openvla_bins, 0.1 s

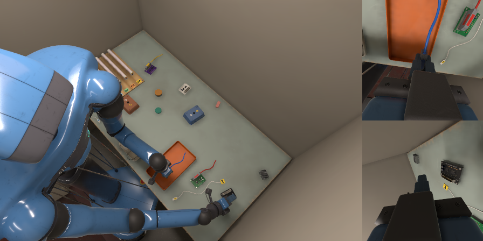R 268 400 1254, 74 -19 65, -44 60 67, 0. L -81 280 1302, 12 42 90, 73 58 -36, 13. Base. Camera 1416, 1 -43 -90

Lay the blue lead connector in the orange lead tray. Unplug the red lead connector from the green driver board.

128 128 128 128 128 128 0 126 135 133 131 124 128 1 128 128 128
